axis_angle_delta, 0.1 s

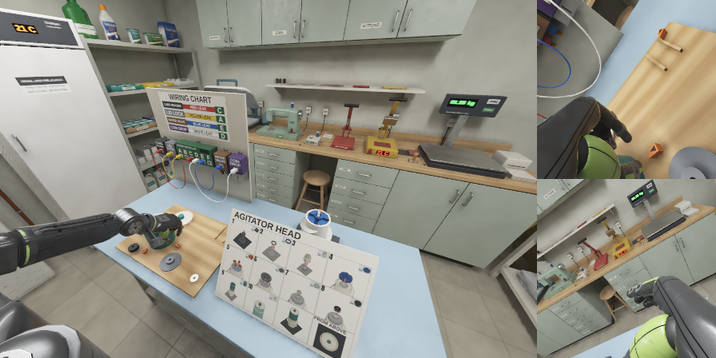R 441 -365 470, 40 83 -38, 90 -44 -4, 96, tips 15 -12 123, 21 106 124, 4 106 125, -13 107 122, -28 104 102. L 386 580 77, 4 23 -97, -99 14 -1, 13, tips 15 -27 124, 15 -67 126, 6 -44 74, -10 -40 66, -22 -39 59. Base. Camera 102 37 649, 77 35 -53, 41 -91 0

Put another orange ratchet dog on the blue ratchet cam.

right position: 0.0 0.0 0.0
left position: 0.1 -0.2 -1.4; rotation: 0.63 0.30 0.72 0.7; gripper: 1.3; thumb: 0.0 -0.1 0.0; index: -0.1 0.0 -0.1; middle: 0.0 0.0 0.0; ring: 0.0 0.0 0.0; little: 0.0 0.0 0.0
base: 0.0 0.0 0.0
